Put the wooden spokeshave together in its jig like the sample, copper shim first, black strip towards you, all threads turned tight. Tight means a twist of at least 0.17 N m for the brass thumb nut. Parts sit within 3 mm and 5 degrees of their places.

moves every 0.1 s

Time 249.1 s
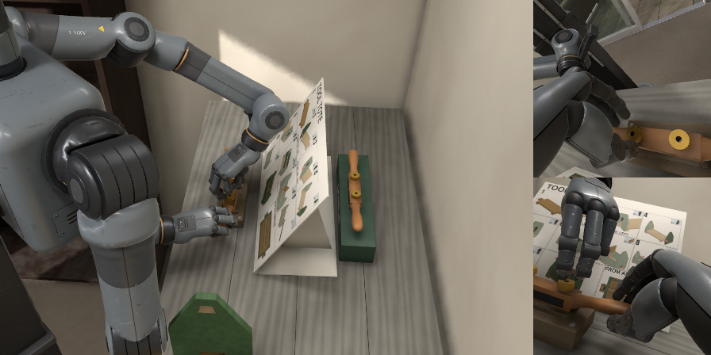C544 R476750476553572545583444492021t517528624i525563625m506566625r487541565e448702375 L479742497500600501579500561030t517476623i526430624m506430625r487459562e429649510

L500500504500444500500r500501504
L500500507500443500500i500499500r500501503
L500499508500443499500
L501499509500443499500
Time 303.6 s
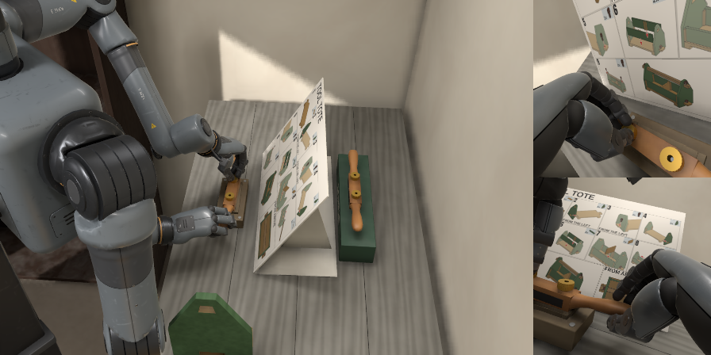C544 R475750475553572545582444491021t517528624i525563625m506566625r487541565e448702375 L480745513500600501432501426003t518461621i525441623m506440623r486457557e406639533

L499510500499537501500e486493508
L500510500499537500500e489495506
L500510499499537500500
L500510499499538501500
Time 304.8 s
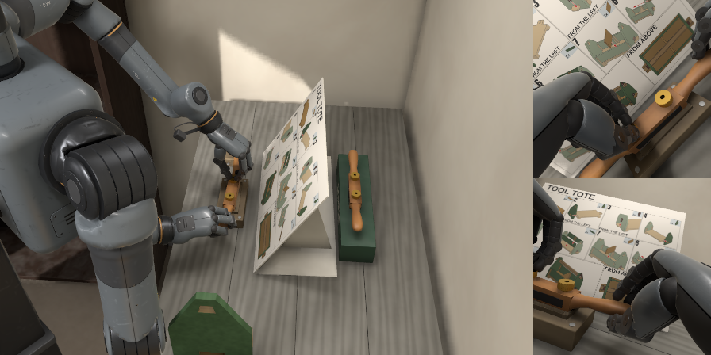C544 R475750476553572545582444491021t517528624i525563625m506566625r487541565e448702375 L480745514501600500405501532002t526462622i525442623m506445622r486457557e394639538

hold
L498506498t494483493i499507498m500503498
L498502500t492495498i500499500m500496500r500501504
L499501500t494510502i501491502m500488502r500500507
L499500500501499500500t493516502i501489502m500485503r500502509
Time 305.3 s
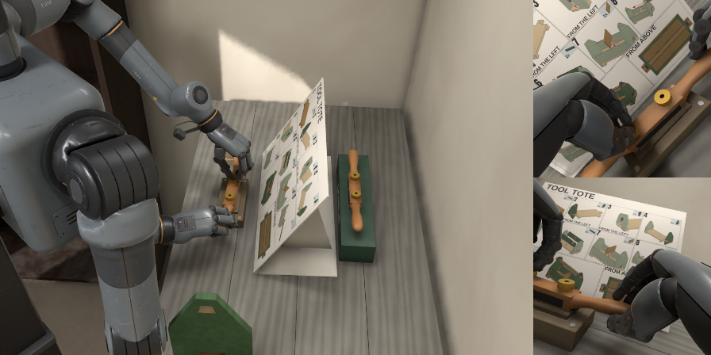C544 R476750476553572545583444491021t517528624i525563625m506566625r487541565e448702375 L480745514500600500405500532004t521461621i525440623m506440622r487458560e394638538

L500498499501491500500t495519502i501488502
L500494498500482500500i500495500m500495501
L500491497500479500500t499504500
L500492497500478500500t500499501e514480497
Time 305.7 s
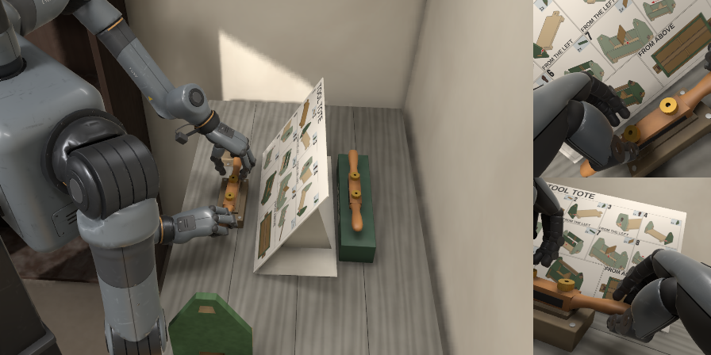C544 R476750476553572545583444491021t517528624i525563625m506566625r487541565e448702375 L480743514500600500401500512033t516479623i526429624m506429625r487460566e396633538

L500495496500477501500t501498500e517483495
L500497496501478501500e514488495
L500499494501478500500e510499496
L499500490501478500500e507507497
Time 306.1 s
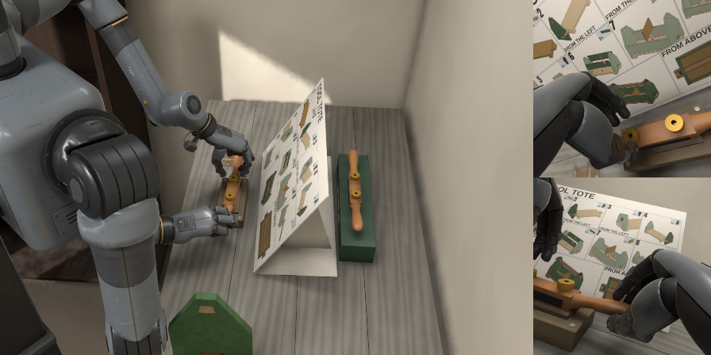C544 R476750476553572545583444491021t517528624i525563625m506566625r487541565e448702375 L480741512500600500402500478031t517477623i526429624m506429625r487460566e401629537

L499501485501478500500e511508495
L498501482501478500500
L499499481501478500500
L499500480500478501500
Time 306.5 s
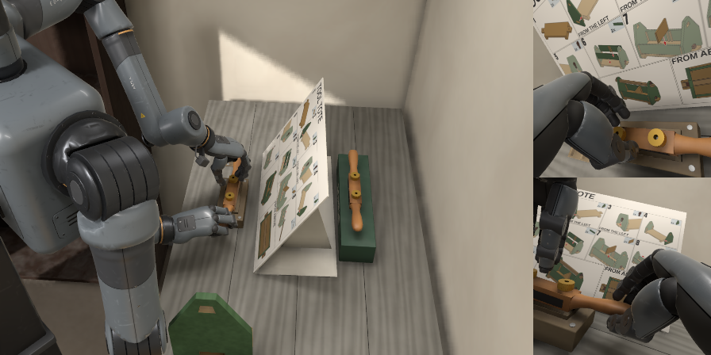C544 R476750476553572545583444492021t517528624i525563625m506566625r487541565e448703375 L480741505500600500415500447031t517477623i526429624m506429625r487460566e406633534

L499500482500478500500e517512489
L499501484501478500500e517512488
L499501488501478500500e514514489
L500501492501478500500e511515490
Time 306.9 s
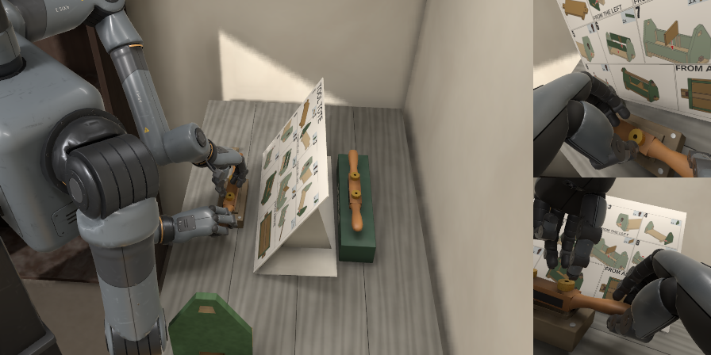C544 R476750476553572545582444492021t517528624i525563625m506566625r487541565e448702375 L479741498500600500437500422031t517477623i526429624m506429625r487460566e413638530

L500502496501478500500e510515490
L500504499500478500500e509514490
L500507501500478500500
L501508501501478500500
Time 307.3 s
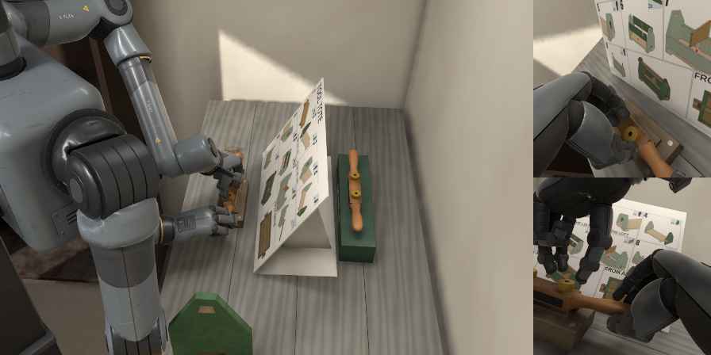C544 R476750476553572545583444492021t517528624i525563625m506566625r487541565e448702375 L479743497500600500466500406031t517477623i526429624m506429625r487460566e416644526

L500508500501479501500
L500506500500481500500
L500503500500488500500
hold
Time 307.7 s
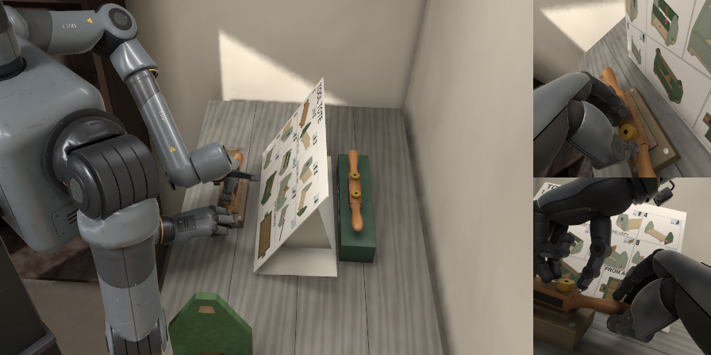C544 R476750476553572545583444492021t517528624i525563625m506566625r487541565e448702375 L479746497500600500492500400031t517477623i526429624m506429625r487460566e418651522

hold
hold
L500500499t500495500i500505500m500506499
L500501498t500490500i499510500m500512499
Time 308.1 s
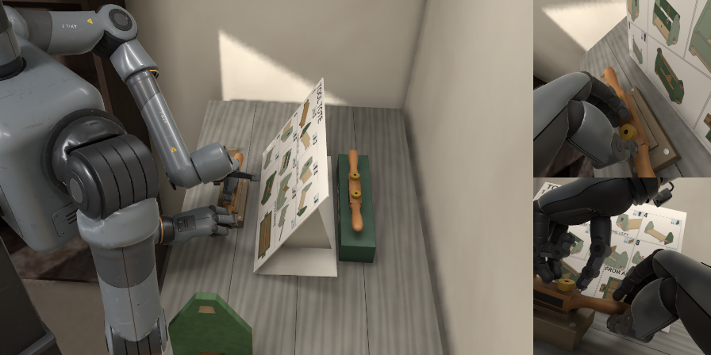C544 R476750476553572545583444492021t517528624i525563625m506566625r487541565e448702375 L479746497500600500492500400026t517474623i525432624m506433624r487460566e418651522

Lt500489500i499511500m500511500
Lt500497500i500501500m500501500
Lt501487496i500505498m500505497r500500498
Lt503473489i499512495m500512493r500500497
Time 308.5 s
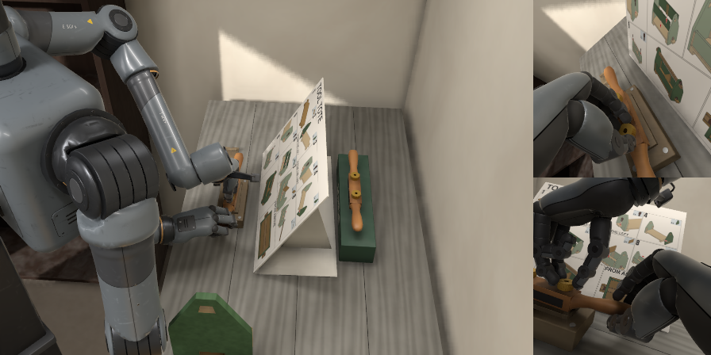C544 R476750476553572545583444492021t517528624i525563625m506566625r487541565e448702375 L479746497500600500492500400013t517467623i525437624m506438624r487460565e418651522

Lt504467484i499517493m500516491
Lt504474488i499514495m500513494r500500497
L499502500t504478490i499511496m500514494r500500497
Lt504477489
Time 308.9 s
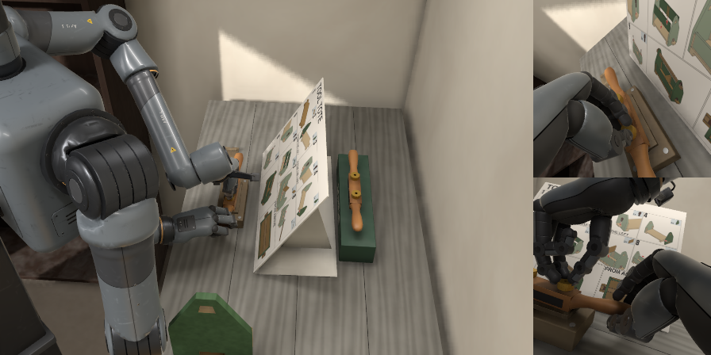C544 R476750476553572545583444492021t517528624i525563625m506566625r487541565e448702375 L479745497500600500492500400004t517461621i525442623m506440624r487460561e418651522

L499504500t504476488i499512495m500515493r500500497
L499507500t504475488
L499509499500501500500t504474487i499512495r500499497
L499510499500503500500
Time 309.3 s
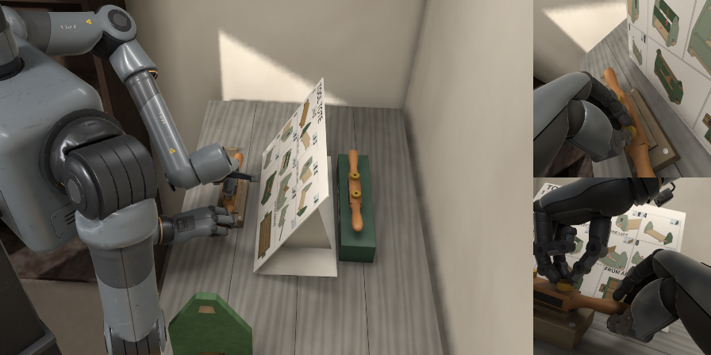C544 R475750475553572545582444491021t517528624i525563625m506566625r487541565e448702375 L479745497501600501491501400003t516461621i525442623m506440624r487459558e418651522

L499510500499508501500t505476488i499511496e500497501
L498510500499515501500t505477489m500514493r500499499e499493504
L498510500499524501500t505478490m500514494e496490508
L498510500499531501500i499510496m500513494r500499499e493486511
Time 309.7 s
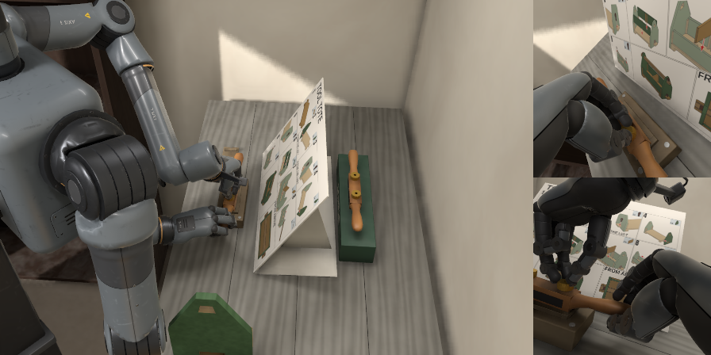C544 R476750475553572545582444491021t517528624i525563625m506566625r487541565e448702375 L479745497501600501465501406003t516461621i524443623m506440624r487458557e417647524

L498510500498535501500t505479490e491485512
L498510500498536501500t504479491i499509497e489486512
L498510500499536501500e489486511
L498510500499536501500
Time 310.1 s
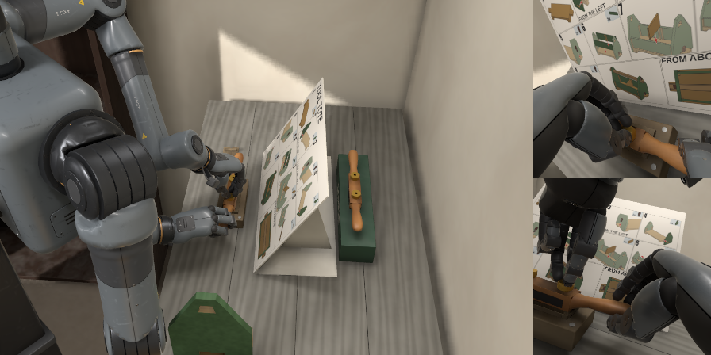C544 R475750475553572545582444491021t517528624i525563625m506566625r487541565e448702375 L479745497501600501423501437003t515461621i524443623m506440624r486458557e413639529

L498510501499536502500e481498512
L498510501499536501500t505481492i499507497m500512495e479501512
L498510501499536501500m500511495e484498509
L498510501499536501500t505482492e488499506
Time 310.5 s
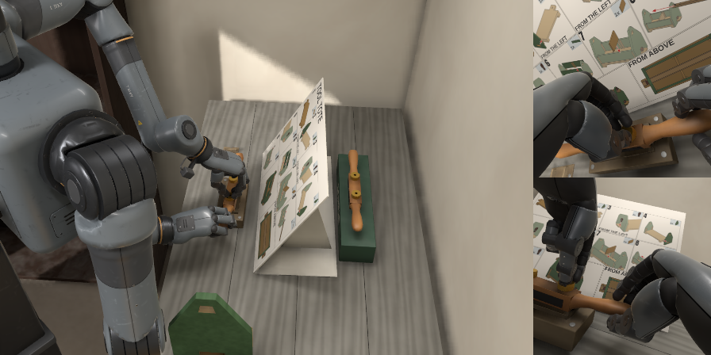C544 R475750476553572545582444491021t517528624i525563625m506566625r487541565e448702375 L479745497500600501401500484003t515461621i524443623m506440623r486458557e406635534

L499510501499536501500e486504506
L499510501499535500500e486510505
L498510502499528500500t505479491i499507497m500512495e489514503
L498510502500519501500t505478490i499508497m500512494e491514502
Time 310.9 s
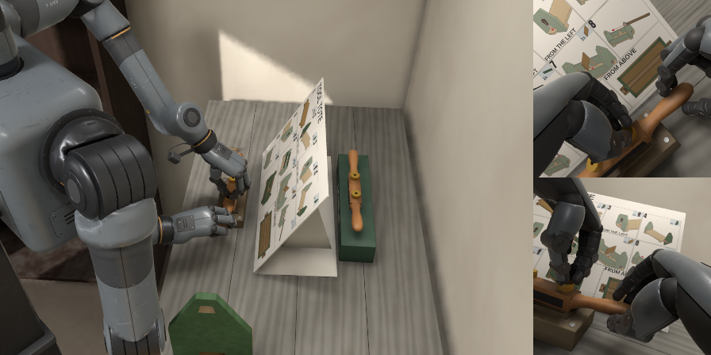C544 R475750476553572545582444491021t517528624i525563625m506566625r487541565e448702375 L479746497500600500404500528003t515462621i524443623m506440623r486458557e402635536

L499510502500510501500t505477490m500513494e493513501
Li499509496e496510500
hold
hold
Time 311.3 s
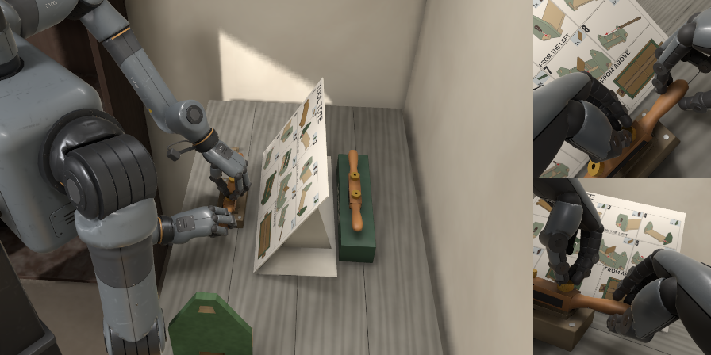C544 R475750475553572545582444491021t517528624i525563625m506566625r487541565e448702375 L479746497500600500406500533003t515462621i524443623m506440623r486458557e401636536

L499510501500514500500
L499510502500529500500
L499510502499535501500
L500510502499535501500
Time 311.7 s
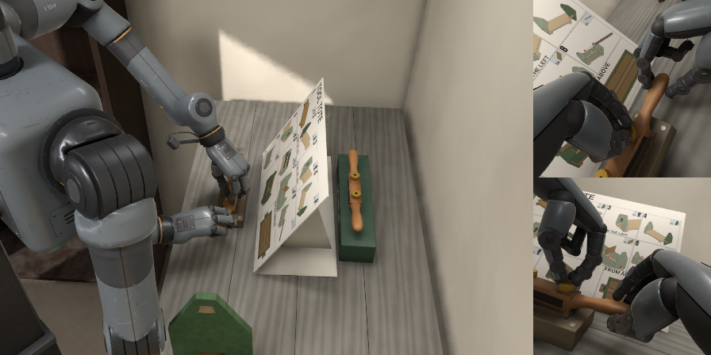C544 R475750476553572545582444491021t517528624i525563625m506566625r487541565e448702375 L479746497500600500426500567003t515462621i524443622m506440623r486458557e399640536

L500510502500527500500
L500510502500518500500
L500510502499510500500
hold
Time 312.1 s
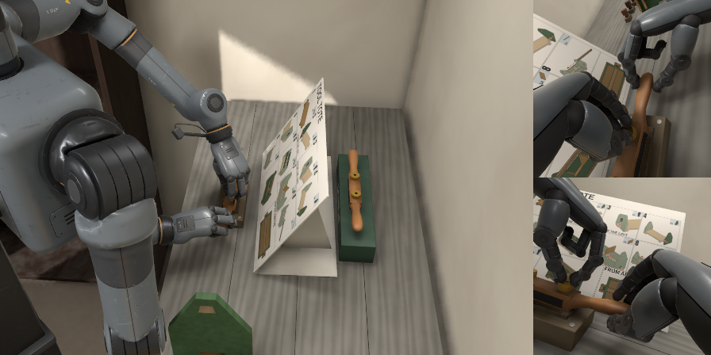C544 R475750475553572545582444491021t517528624i525563625m506566625r487541565e448702375 L479746497500600500443500582003t516462621i524443623m506440623r486458557e402643535

hold
L500510501500515500500
L500510502500529500500
L501510502500535501500
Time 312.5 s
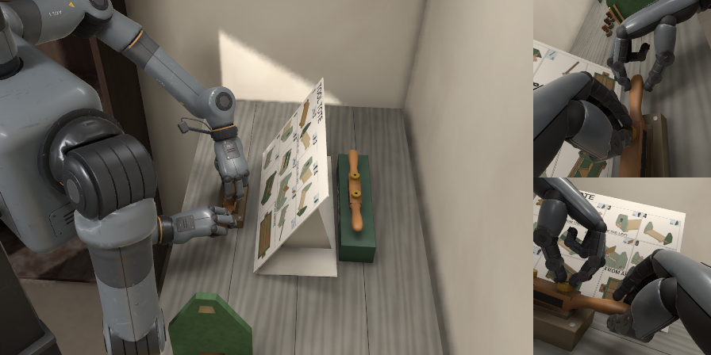C544 R475750475553572545582444491021t517528624i525563625m506566625r487541565e448702375 L479746497500600500467500594003t516461621i524443623m506440624r486458557e405645533

L501510501500535501500t504478490m500512494
L501510501500527500500
L501510501500518500500
L500510501500510500500
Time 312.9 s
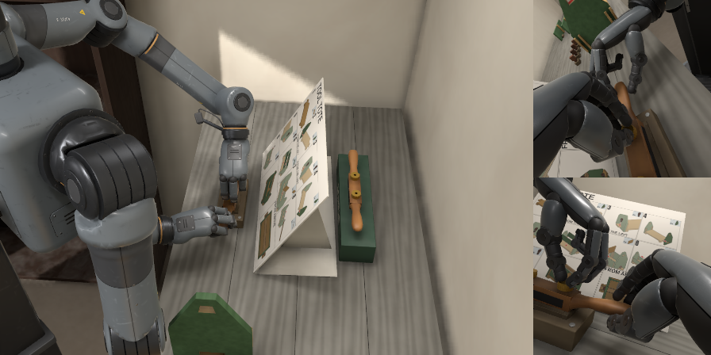C544 R475750475553572545582444491021t517528624i525563625m506566625r487541565e448702375 L479746497500600500500500600003t518462621i525442623m506441623r486458557e413647527

hold
hold
L500510501500515500500
L501510501500530500500
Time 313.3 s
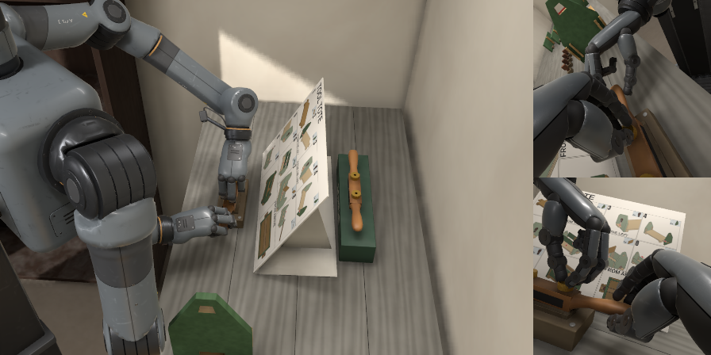C544 R475750476553572545582444491021t517528624i525563625m506567625r487541565e448702375 L479746497500600500516500599003t518461621i525442623m506441623r486458557e415648525

L501510501500536501500
L501510501500535501500
L500510501500528500500t502477489m500513494
L500510501500519500500
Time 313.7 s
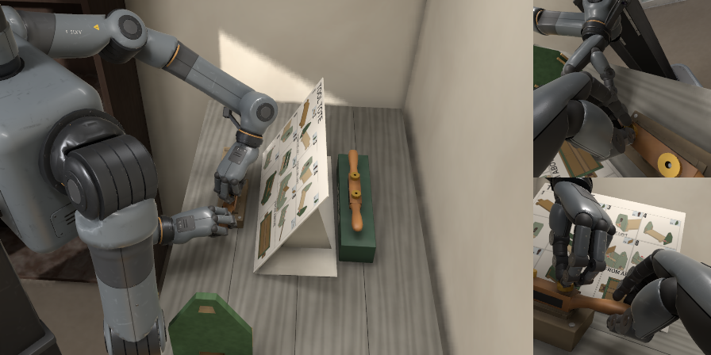C544 R475750475553572545582444491021t517528624i525563625m506566625r487541565e448702375 L479746497500600500556500583003t521461621i525441623m506442624r486458557e425650515

L500510501500510500500
hold
hold
L499510501500516500500
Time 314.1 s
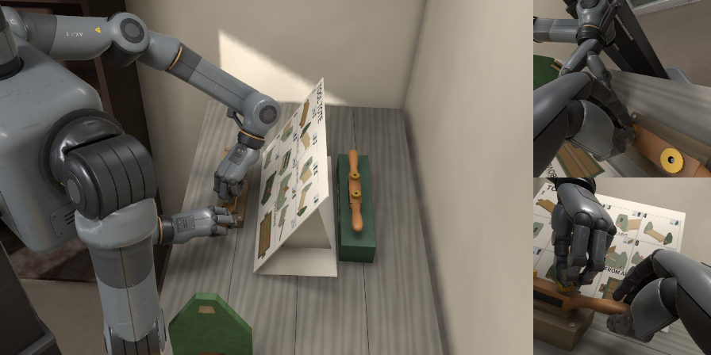C544 R475750475553572545582444491021t517528624i525563625m506566625r487541565e448702375 L479746497500600500561500579003t522461621i525441623m506442624r486458557e426651513

L499511501500530500500
L499510502500529500500
L499510502500520500500
hold
